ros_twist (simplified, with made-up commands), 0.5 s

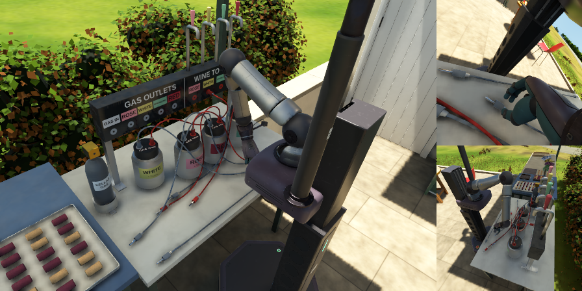R 306 -128 47, -2 -5 -100, -91 42 0, 20, tips 15 29 124, 23 65 126, 6 64 125, -10 40 66, -21 39 60. Base. Camera -287 766 993, 53 -57 -62, -70 -71 5

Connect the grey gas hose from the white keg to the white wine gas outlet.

twist: {linear: {x: 0.001, y: 0.001, z: -0.053}, angular: {x: 0.00, y: 0.00, z: -0.02}}
gripper: {position: 0.020}
thumb: {thumb_x: 0.000, thumb_y: 0.000, thumb_z: 0.000}
index: {index_x: 0.000, index_y: 0.000, index_z: 0.000}
middle: {middle_x: 0.000, middle_y: 0.000, middle_z: 0.000}
ring: {ring_x: 0.000, ring_y: 0.000, ring_z: 0.000}
little: {little_x: 0.000, little_y: 0.000, little_z: 0.000}
cmd_vel: {linear: {x: 0.000, y: 0.000}, angular: {z: 0.000}}
